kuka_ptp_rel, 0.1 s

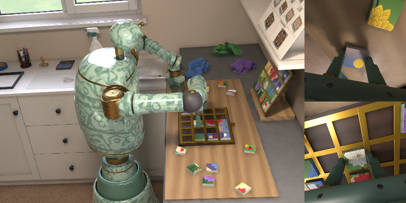R joints 102 9 -104 97 -117 91 -119, 428 15 39, 0 -1 -100, 0 100 -1, 49. L joints 46 83 -52 138 106 -101 -49, 322 331 27, 0 -1 -100, 71 -70 1, 46. Torso joints 292. Base. Camera 351 -1604 1099, -8 86 -50, 100 4 -8

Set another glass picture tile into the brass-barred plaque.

R: PTP_REL {A1 0.88, A2 0.14, A3 0.45, A4 0.30, A5 0.63, A6 0.60, A7 -0.27}
R: GRIP(60.9)
L: PTP_REL {A1 1.13, A2 0.21, A3 0.61, A4 0.42, A5 2.06, A6 -1.41, A7 0.99}
L: GRIP(43.8)
